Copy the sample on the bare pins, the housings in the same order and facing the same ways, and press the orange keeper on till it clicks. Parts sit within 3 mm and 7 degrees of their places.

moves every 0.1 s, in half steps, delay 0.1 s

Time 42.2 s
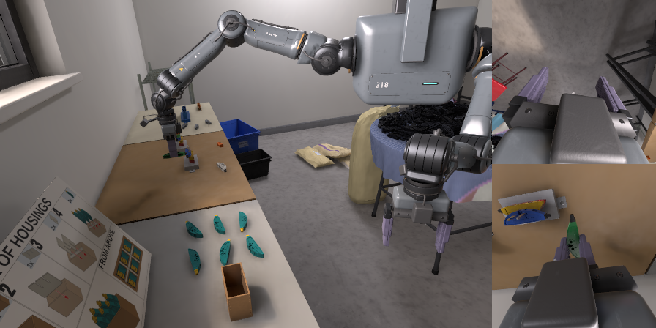C524 R421612529499600499517499401022e489504540 L582620385500600500405500531094e645594443

R511484533501572498500
R511486533500572500500
R512490535500572500500
R512492535501572498500
R511494533501572498500
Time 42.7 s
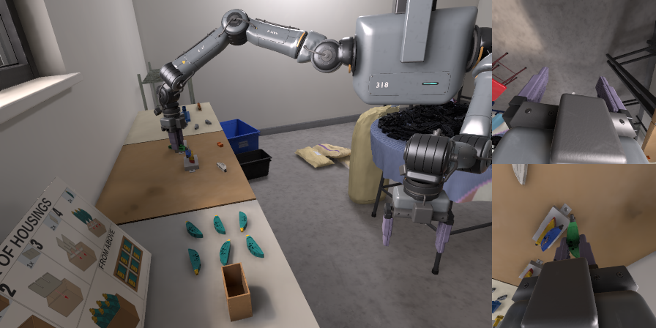C524 R423608538500600500455499411022e493503550 L582620385500600500405500531094e645594443

R510496534500570500500
R512496535500568500500
R513498537500564500500
R512502535500554500500
R511504533501540498500
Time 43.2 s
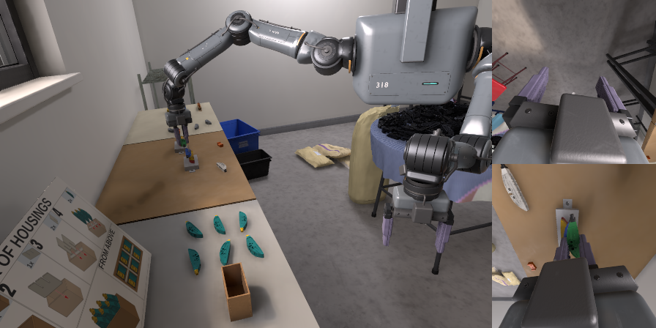C524 R427607549500600500407500463022e496504558 L582620385500600500405500531094e645594443

R509512526501526498500
R506518516500514500500
R503512507
hold
hold
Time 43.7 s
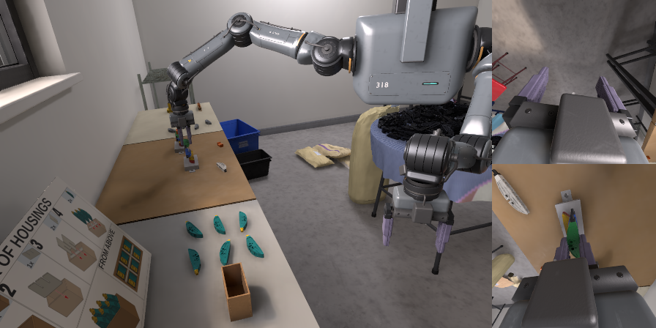C524 R429610554500600500402500479022e497506562 L582620385500600500405500531094e645594443

R500500500
R500504500
R500506500
R500508500
R500508500
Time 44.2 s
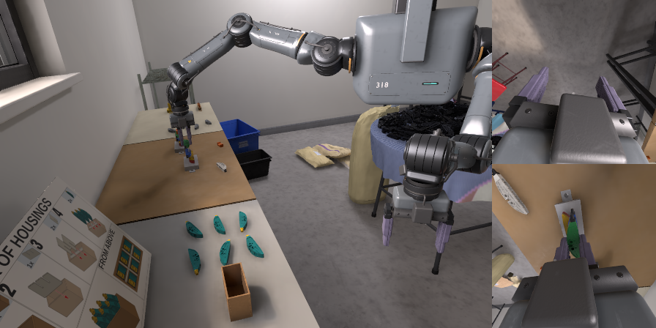C524 R429611554500600500402500479022e497506562 L582620385500600500405500531094e645594443

R500508500
R500508500
R500510500
R500510500502502501500
R500508500
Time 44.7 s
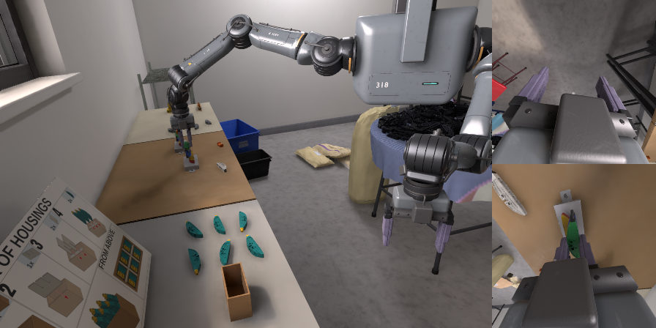C524 R429613554500600500402500479022e496507562 L582620385500600500405500531094e645594443

R500508500500500500500
R500510500
R500500500
hold
hold
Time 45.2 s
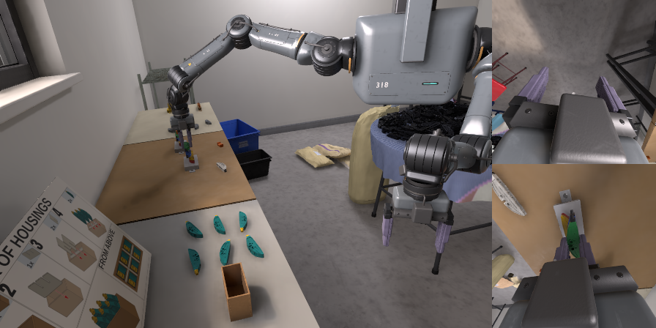C524 R429614554500600500402500480022e496508561 L582620385500600500405500531094e645594443

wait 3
R502500501
R502498501
R502496501
hold
hold
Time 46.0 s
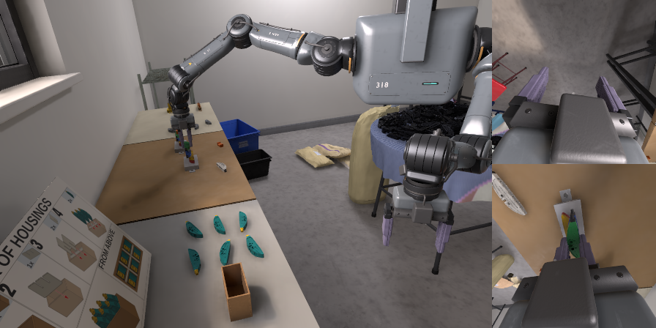C524 R429613554500600500402500480022e497507562 L582620385500600500405500531094e645594443

R500504500
R500508500
R500508500
R500506500
R500504500
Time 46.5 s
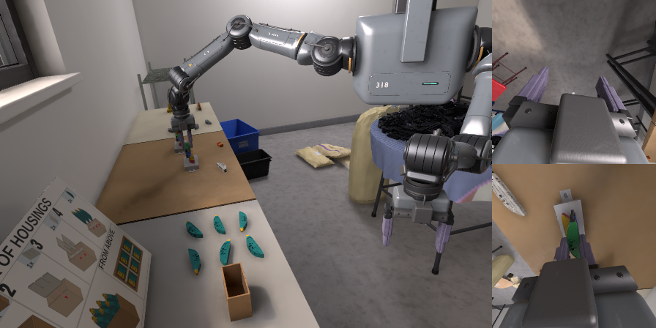C524 R429615554500600500402500480022e496508562 L582620385500600500405500531094e645594443

hold
hold
R500510500
R500520500500498500518
hold
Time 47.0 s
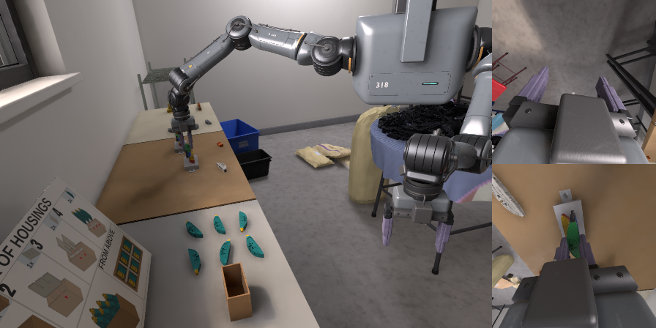C524 R429616554500600500402500480022e496508562 L582620385500600500405500531094e645594443

R500504500
hold
hold
hold
hold
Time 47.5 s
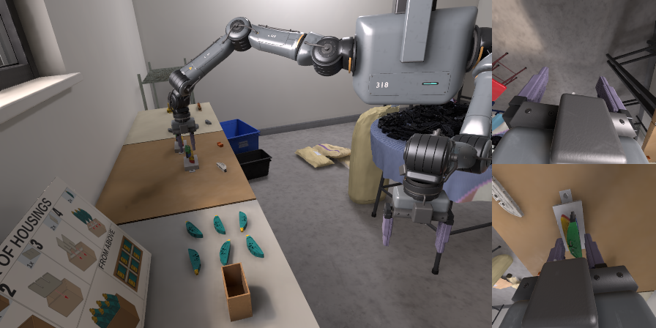C524 R429618554500600500402500479040e496509561 L582620385500600500405500531094e645594443

hold
R504482505499504502518
R510464517499510502500
R523460543500522500500
R537466568501534498500
R547476583498550499500
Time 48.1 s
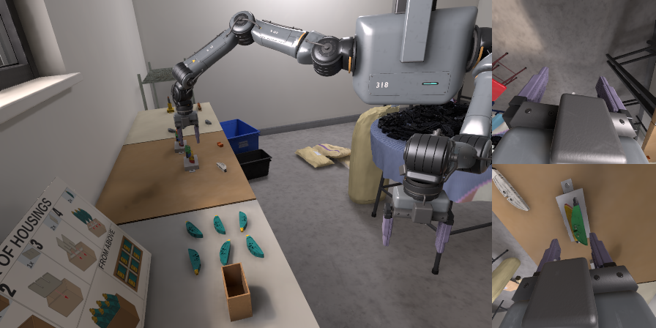C524 R433611561499600500400499492058e500505565 L582620385500600500405500531094e645594443

R549484587498564499500
R550490588500572500500
R550494588500576500500
R550500588500576500500
R549506587501574498500
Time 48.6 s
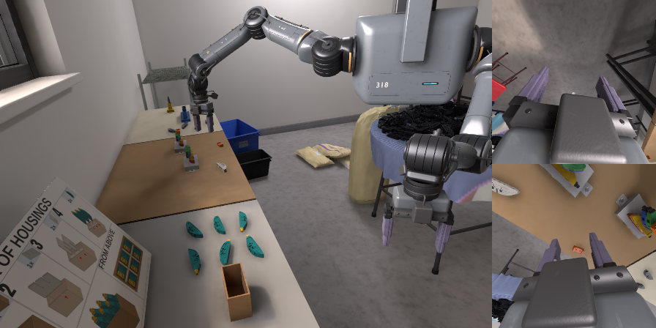C524 R447607585499600500416499554058e513501580 L582620385500600500405500531094e645594443

R546524580501566498500
R540546571500552500500
R529568553500536500500
R518578530500522500500
R506566512500510500500
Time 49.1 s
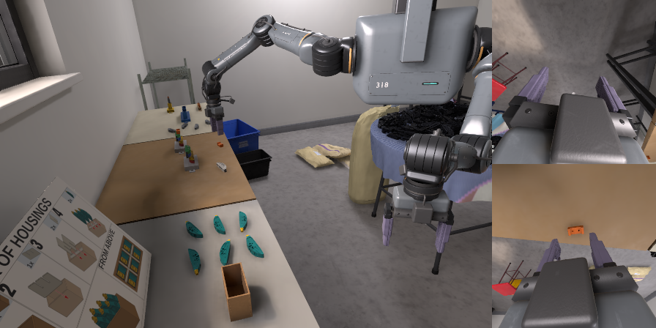C524 R458620604500600500453500588058e522509591 L582620385500600500405500531094e645594443

R500544503
R499522502
hold
hold
hold
R500512500
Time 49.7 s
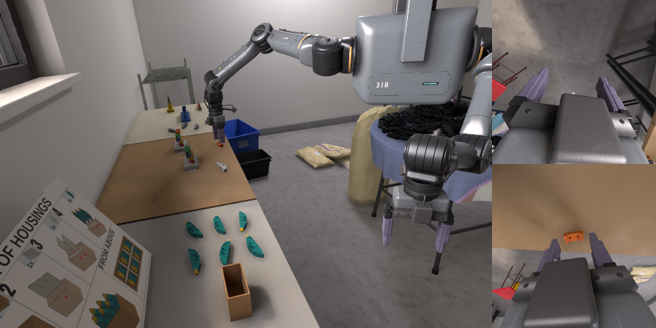C524 R458628605500600500455500589058e520516591 L582620385500600500405500531094e645594443

R501524498500502500500
R500526497
R500524500
R500514500
hold
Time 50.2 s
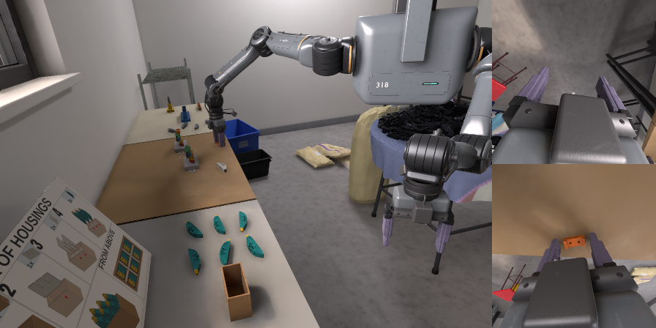C524 R458633604500600500456500590058e519520591 L582620385500600500405500531094e645594443

hold
R500500500500500500460
R500500500500500500460
R500500500500500500460
hold
R500500500500500500460
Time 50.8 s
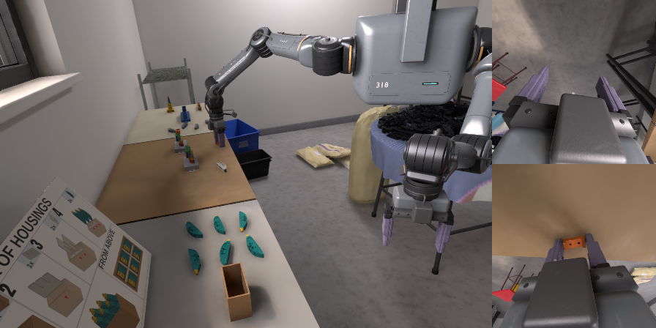C524 R458634604500600500456500590039e519520591 L582620385500600500405500531094e645594443

R500500500500500500490
R500500500500500500490
R500500500500500500490
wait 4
R500480500
R498458496
R492440487500502500500
R485428472500504500500
